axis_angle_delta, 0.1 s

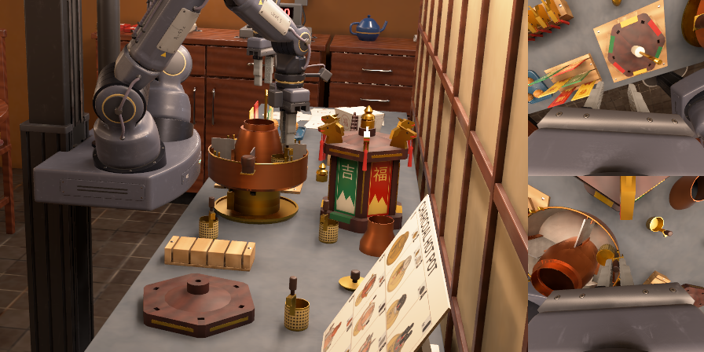R 400 -39 208, 1 0 -100, 55 -83 0, 12. L 285 409 261, 0 0 -100, -41 -91 0, 44. Base. Camera 560 -1842 651, -11 95 -28, 99 13 4

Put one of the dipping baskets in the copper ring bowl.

right position: 0.0 0.0 -2.3; rotation: 0.62 -0.29 0.73 0.1; gripper: 0.7
left position: 0.0 0.0 0.0
base: 0.0 0.0 0.0
